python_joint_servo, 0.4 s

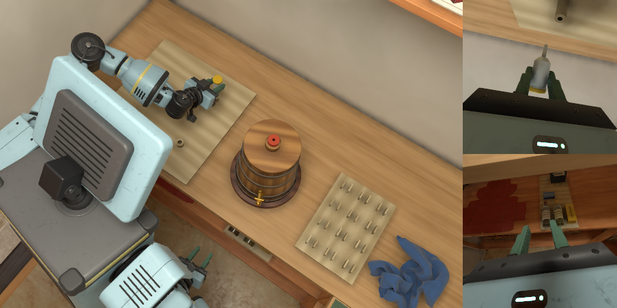R joints 20 62 -97 131 -62 -71 -82, 196 -214 801, 82 20 -53, 28 -96 8, 40. L joints 106 30 -113 103 22 -70 -75, 619 144 1015, 87 8 -49, -9 100 0, 31. Torso joints 491. Base. Camera 108 -437 2292, 26 26 -93, 71 -70 0
right.servo_j([0.348, 1.078, -1.697, 2.288, -1.084, -1.239, -1.437])
right.gripper.move(0.040)
left.servo_j([1.858, 0.517, -1.978, 1.801, 0.380, -1.221, -1.313])
left.gripper.move(0.031)
torso.move(0.491)
base.move(0.000, 0.000, 0.000)

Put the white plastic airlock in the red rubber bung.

right.servo_j([0.348, 1.078, -1.697, 2.288, -1.083, -1.239, -1.438])
left.servo_j([2.056, 0.536, -1.904, 1.896, 0.588, -1.008, -1.577])
left.gripper.move(0.021)
